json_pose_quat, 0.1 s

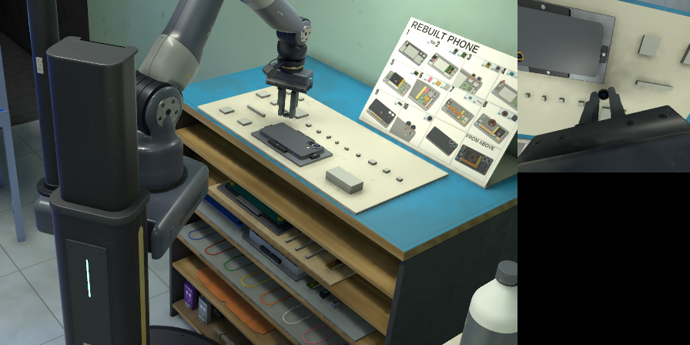R 488 -194 43, 0 0 -100, 15 99 0, 20. Base. Camera -1205 -588 879, 83 23 -51, 29 -95 6
{"arm": {"position": [0.488, -0.194, 0.043], "rotation": [0.002, -0.074, -0.997, 0.000], "gripper": 0.020}, "base": [0.000, 0.000, 0.000]}

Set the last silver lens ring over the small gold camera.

{"arm": {"position": [0.457, -0.220, 0.060], "rotation": [0.003, -0.141, -0.990, -0.001], "gripper": 0.014}}
